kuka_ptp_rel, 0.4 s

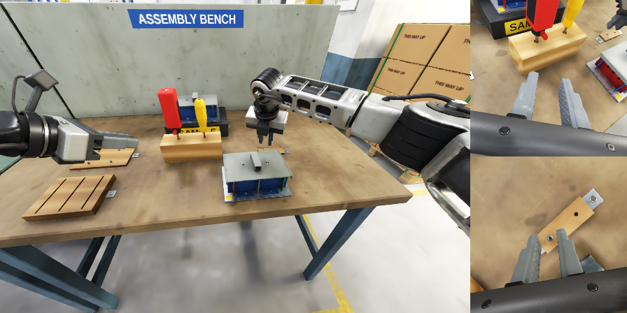R joints 90 11 -88 61 -110 85 71, 612 -74 56, 32 -12 -94, -35 -94 0, 21. L joints 94 94 -86 134 -98 40 16, 434 263 161, 73 -42 -54, -50 -87 0, 27. Torso joints 338. Base. Camera 126 4 373, 78 4 -63, 5 -100 0

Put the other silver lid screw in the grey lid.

R: PTP_REL {A1 -0.83, A2 -0.31, A3 -0.34, A4 -0.57, A5 -0.42, A6 -0.78, A7 -0.02}
R: GRIP(26.0)
L: PTP_REL {A1 -0.03, A2 -0.09, A3 -0.02, A4 -0.12, A5 0.03, A6 -0.01, A7 -0.04}
